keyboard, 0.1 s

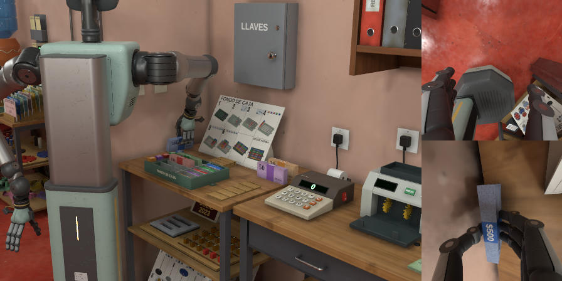R -149 662 2443, -29 89 36, 54 46 -70, 20, tips 0 -18 143, 23 20 146, 0 19 146, -23 19 146. L -765 945 1915, 0 100 0, 39 0 92, 126, tips 0 76 145, 23 -74 147, 0 -74 147, -23 -74 147. Base. Camera 1518, 0 26 96, 100 0 0

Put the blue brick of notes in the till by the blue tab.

R> r1 x15
